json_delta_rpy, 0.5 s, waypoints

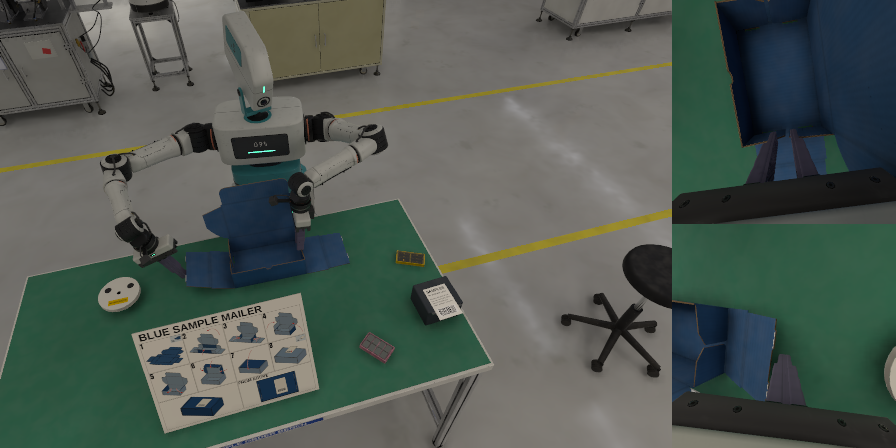R 518 -296 37, -4 34 -94, 11 -93 -34, 0. L 471 107 78, 4 -9 -100, -99 -11 -3, 24. Base. Camera 1448 128 1182, -69 8 -72, 12 99 -1

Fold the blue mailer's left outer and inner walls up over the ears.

{"right": {"position": {"x": 0.9, "y": -0.1, "z": -1.5}, "rotation": {"roll": 0.0, "pitch": 0.1, "yaw": 0.0}}, "left": {"position": {"x": -1.5, "y": -1.8, "z": -15.3}, "rotation": {"roll": -0.7, "pitch": 1.4, "yaw": -0.3}, "grip": 0.22}, "base": {"forward": -0.1, "left": 0.0, "turn_left": 0.0}}
